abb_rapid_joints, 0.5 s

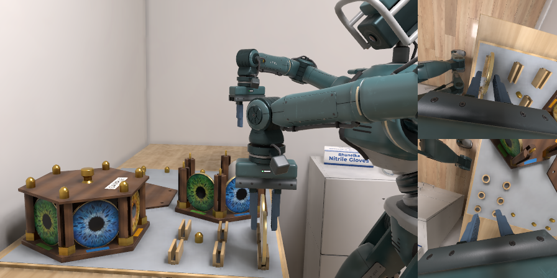R joints 125 65 -109 114 -71 96 -68, 388 -292 205, -1 0 -100, 90 44 0, 36. L joints 118 67 -123 119 -84 79 -45, 384 302 89, -1 0 -100, 100 -6 -1, 26. Torso joints 362. Base. Camera 467 1045 373, 3 -99 -17, -100 -4 1
T_ROB_R: MoveAbsJ [125.0,64.8,-109.4,114.4,-71.3,95.6,-68.3], vmax, fine, tool0;
T_ROB_R: g_MoveTo 36.3;
T_ROB_L: MoveAbsJ [118.0,67.2,-122.9,119.2,-83.9,79.5,-45.1], vmax, fine, tool0;
T_ROB_L: g_MoveTo 26.3;
Set_torso [362.3];
Set_base [0.0,0.0,0.0];

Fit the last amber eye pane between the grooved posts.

T_ROB_L: MoveAbsJ [118.1,67.3,-122.8,119.3,-83.9,79.5,-45.1], vmax, fine, tool0;
T_ROB_L: g_MoveTo 0.3;
Set_base [-0.2,-0.2,0.0];
